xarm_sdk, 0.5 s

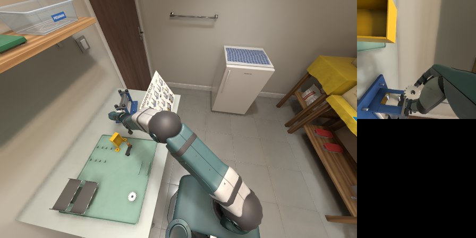R 430 697 173, 72 35 -60, -25 94 25, 21, tips 15 21 124, 15 70 125, 7 45 62. Base. Camera 12 189 803, 59 13 -80, 21 -98 0
arm.set_servo_cartesian([430.2, 696.8, 172.7, 157.4, 49.5, 177.3])
arm.set_gripper_position(190)
arm.move_thumb(15.1, 20.6, 124.1)
arm.move_index(15.3, 69.6, 125.3)
arm.move_middle(6.5, 44.5, 62.5)
base.move(0.0, 0.0, 0.0)

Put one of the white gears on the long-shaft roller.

arm.set_servo_cartesian([468.4, 727.9, 124.8, 160.8, 61.6, 182.7])
arm.set_gripper_position(54)
arm.move_thumb(16.3, 36.7, 120.7)
arm.move_index(17.1, 54.5, 121.9)
arm.move_middle(6.5, 44.6, 62.4)
